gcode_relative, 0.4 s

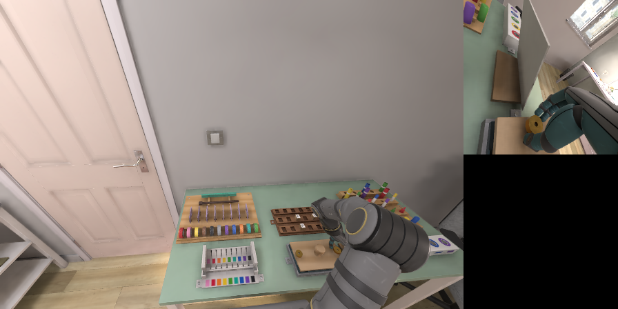R 314 -309 61, 0 0 -100, -69 -72 0, 30, tips 12 18 105, 17 61 105, 3 61 106. Base. Camera 29 150 724, 84 -8 -53, -9 -100 0

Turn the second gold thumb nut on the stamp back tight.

G91 G1 X0.6 Y-1.1 Z0.1 A0.0 B0.1 C0.2 S19.1
M100 (thumb) 0.2 2.9 0.1
M100 (index) 0.1 -7.9 0.1
M100 (middle) 0.0 -8.6 -0.7
